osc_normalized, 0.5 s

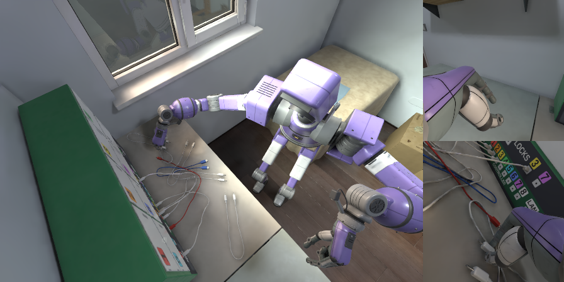R 434 -616 16, 6 -19 -98, 95 30 0, 3, tips 15 33 124, 16 60 126, 7 43 74, -10 40 66. L 540 202 302, 43 -44 -79, -85 -50 -19, 13, tips 15 -27 124, 15 -67 125, 6 -44 74, -10 -40 66. Base. Camera 717 36 1006, -40 -37 -84, -59 81 -7

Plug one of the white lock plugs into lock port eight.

[0.000, 0.000, 0.000, 0.000, 0.000, 0.000, 1.00, 0.016, 0.151, -0.064, 0.030, -0.161, -0.075, 0.000, 0.000, -0.016, -0.001, -0.001, -0.020, 0.000, 0.000, 0.000, 0.000, 0.000, 0.000, 0.73, 0.000, 0.000, 0.000, 0.000, 0.000, 0.000, 0.000, 0.000, 0.000, 0.000, 0.000, 0.000, 0.000, 0.000, 0.000]
